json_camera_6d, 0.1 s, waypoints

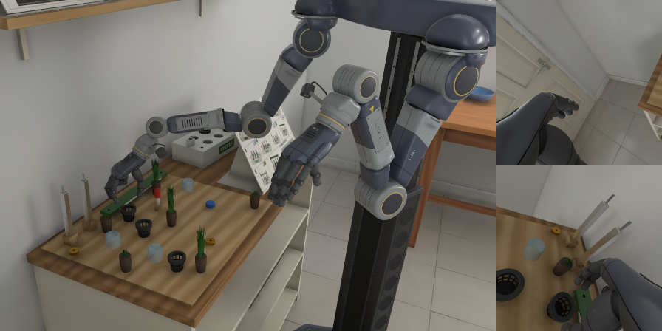R -377 95 1427, -5 89 44, -86 18 -47, 58, tips 15 10 124, 24 83 125, 7 83 125, -10 41 66, -21 39 60. L 97 45 929, -5 89 45, 81 -23 54, 96, tips 15 12 123, 21 -106 124, 4 -106 125, -13 -107 122, -28 -104 102. Base. Camera 835, 5 -89 -45
{"right": {"position": [-0.377, 0.095, 1.427], "rotation": [0.499, 0.408, -0.764, -0.865, 0.184, -0.467], "gripper": 0.058, "thumb": [0.015, 0.010, 0.124], "index": [0.024, 0.083, 0.125], "middle": [0.007, 0.083, 0.125], "ring": [-0.010, 0.041, 0.066], "little": [-0.021, 0.039, 0.060]}, "left": {"position": [0.097, 0.045, 0.929], "rotation": [-0.587, -0.388, 0.710, 0.808, -0.228, 0.543], "gripper": 0.096, "thumb": [0.015, 0.012, 0.123], "index": [0.021, -0.106, 0.124], "middle": [0.004, -0.106, 0.125], "ring": [-0.013, -0.107, 0.122], "little": [-0.028, -0.104, 0.102]}, "base": [0.000, 0.000, 0.000]}

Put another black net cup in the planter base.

{"right": {"position": [-0.378, 0.100, 1.429], "rotation": [0.496, 0.414, -0.763, -0.867, 0.184, -0.464], "gripper": 0.058, "thumb": [0.015, 0.010, 0.124], "index": [0.024, 0.083, 0.125], "middle": [0.007, 0.083, 0.125], "ring": [-0.010, 0.041, 0.065], "little": [-0.022, 0.039, 0.059]}, "left": {"position": [0.098, 0.046, 0.929], "rotation": [-0.587, -0.389, 0.710, 0.808, -0.227, 0.544], "gripper": 0.096, "thumb": [0.015, 0.012, 0.123], "index": [0.021, -0.106, 0.124], "middle": [0.004, -0.106, 0.125], "ring": [-0.013, -0.107, 0.122], "little": [-0.028, -0.104, 0.102]}, "base": [0.000, 0.000, 0.000]}
